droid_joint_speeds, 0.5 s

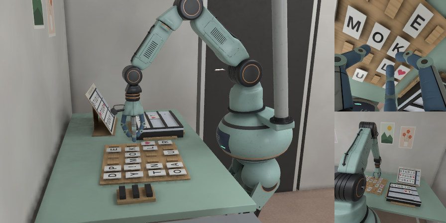R joints -3 32 106 -1 35 97, 474 25 91, 0 0 -100, -7 -100 0, 42, tips 0 -49 147, 17 10 146, -16 9 147. Torso joints 290. Base. Camera 612 1329 541, -20 -94 -26, -98 21 0

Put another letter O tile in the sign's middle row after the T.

[-0.07, 0.19, -0.07, -0.03, -0.13, 0.10, 0.71, 0.000, 0.000, 0.000, 0.000, 0.000, 0.000, 0.000, 0.000, 0.000, 0.000, 0.000, 0.000, 0.000]
